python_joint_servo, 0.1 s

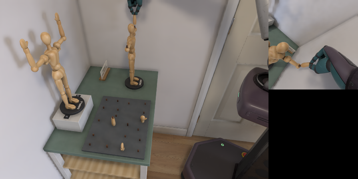R joints 15 41 14 56 0 42 -35, 762 -68 402, 15 -20 -97, 92 38 6, 0, tips 15 38 125, 16 55 126, 6 44 67, -10 41 59, -21 41 54. Torso joints 680. Camera 218 763 745, 41 -62 -67, -84 -55 -1
arm.servo_j([0.266, 0.718, 0.242, 0.977, 0.009, 0.732, -0.618])
arm.gripper.move(0.000)
arm.move_thumb(0.015, 0.038, 0.125)
arm.move_index(0.016, 0.055, 0.126)
arm.move_middle(0.006, 0.044, 0.067)
arm.move_ring(-0.010, 0.041, 0.059)
arm.move_little(-0.021, 0.041, 0.054)
torso.move(0.680)

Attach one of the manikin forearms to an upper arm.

arm.servo_j([0.268, 0.721, 0.243, 0.998, 0.009, 0.708, -0.621])
arm.move_thumb(0.016, 0.046, 0.123)
arm.move_index(0.017, 0.048, 0.124)
